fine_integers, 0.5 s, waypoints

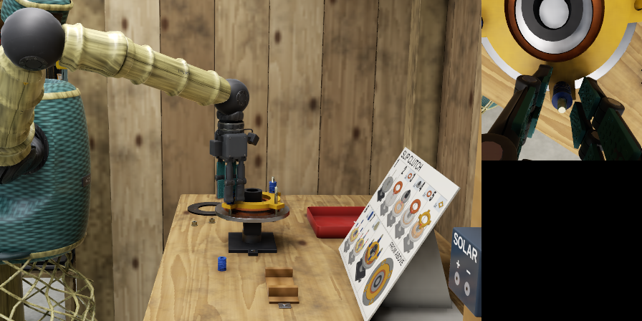R 661 -237 151, 0 0 -100, 53 -85 0, 33. Base. Camera 881 -1688 512, -13 97 -19, 99 14 1
66066,-23693,15097,30155,8665,15,3258,0,0,0

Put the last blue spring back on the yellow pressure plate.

66115,-24565,19742,30154,8664,16,3204,-4,1,-3
